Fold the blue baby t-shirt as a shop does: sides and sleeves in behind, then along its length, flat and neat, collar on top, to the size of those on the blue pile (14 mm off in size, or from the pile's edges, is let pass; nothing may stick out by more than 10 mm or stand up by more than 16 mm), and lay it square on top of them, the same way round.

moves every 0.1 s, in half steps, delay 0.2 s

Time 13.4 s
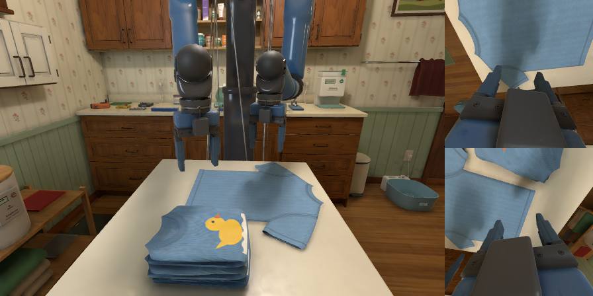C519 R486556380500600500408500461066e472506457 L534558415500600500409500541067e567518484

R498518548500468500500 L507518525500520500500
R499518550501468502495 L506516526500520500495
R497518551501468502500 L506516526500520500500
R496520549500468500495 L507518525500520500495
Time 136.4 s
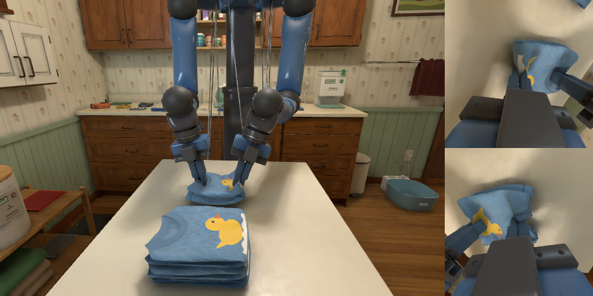C519 R487576395522597498403523508006e466531475 L511576393469595494405469508007e561532469

R500498500500500500506 L500500500
R500500500
hold
hold
hold
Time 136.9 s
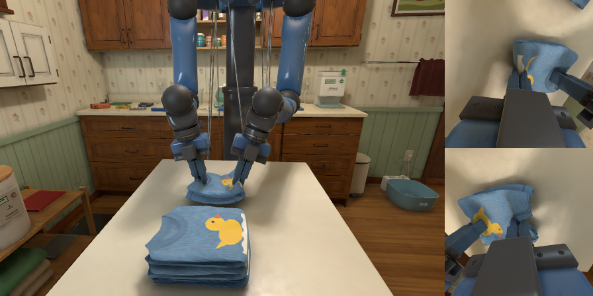C519 R487576395522597498403522508007e466531475 L511576393468595494405469508007e561532469

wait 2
R500498500 L500498500
R499492496 L499492496
R498486491 L499484493
R500482490 L500482490
R501482489 L500482490
R500484490 L500482490
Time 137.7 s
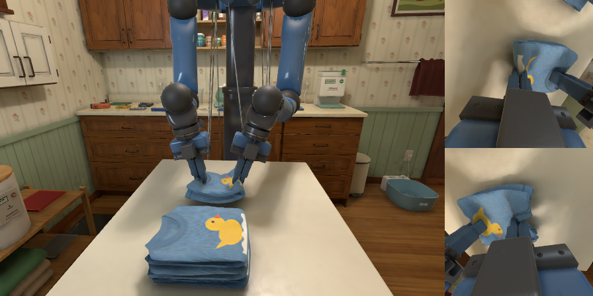C519 R486574394522597498403522508007e466531473 L511574392468595494405469508007e560532468

R500484490 L500482490
R499480486 L499480486
R498478481 L498478481
R497478480 L499478480
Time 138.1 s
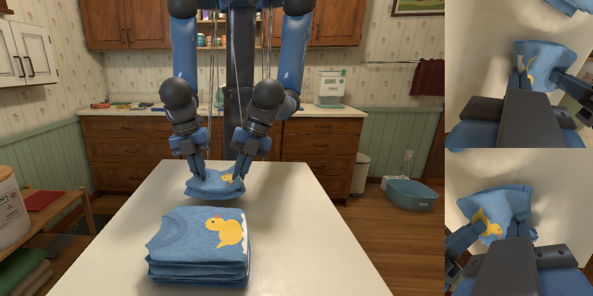C519 R486570392522597498403522508007e467530471 L511570390468595494405469508007e560531466

R497478480 L499478480
R498476481 L497476480
R499476480 L498478481
R498480481 L499480483
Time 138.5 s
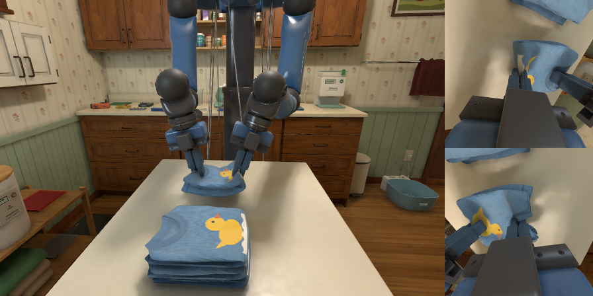C519 R486566387522597499403522508007e467527466 L510565385468595494405469508007e558529461

R497484484 L499482483
R499484483 L499484483
R499484483 L499484483
R499484483 L497484484
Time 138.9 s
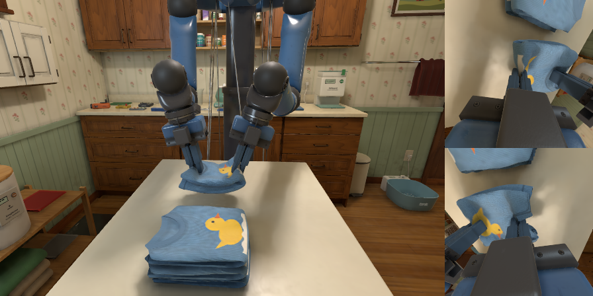C519 R485561383522597499403522508007e467525461 L510561381468595494405469508007e557527456

R499486486 L499486486
R500490490 L501492492
hold
hold
